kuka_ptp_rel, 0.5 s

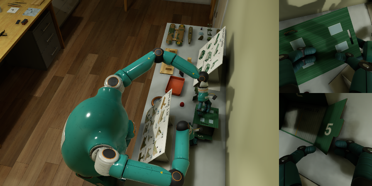R joints 94 35 -70 99 -123 69 -8, 540 64 20, 40 30 -87, 14 -95 -27, 44, tips 0 -31 129, 12 30 130, -12 28 130. L joints 113 66 -99 76 -42 57 -109, 608 169 100, 9 -54 -84, -62 -69 38, 45, tips 0 32 130, 12 -30 131, -12 -31 130. Torso joints 431. Base. Camera 243 -774 1393, -2 65 -76, 100 1 -2

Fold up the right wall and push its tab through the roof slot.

R: PTP_REL {A1 -2.18, A2 2.31, A3 0.35, A4 3.29, A5 -3.00, A6 -10.85, A7 -9.67}
R: GRIP(45.0)
R: SET_middle({middle_x 0.0, middle_y 0.9, middle_z -0.2})
L: PTP_REL {A1 4.14, A2 0.99, A3 -4.04, A4 7.03, A5 -8.76, A6 -6.25, A7 6.32}
L: GRIP(54.2)
L: SET_middle({middle_x 0.0, middle_y 1.1, middle_z 0.5})
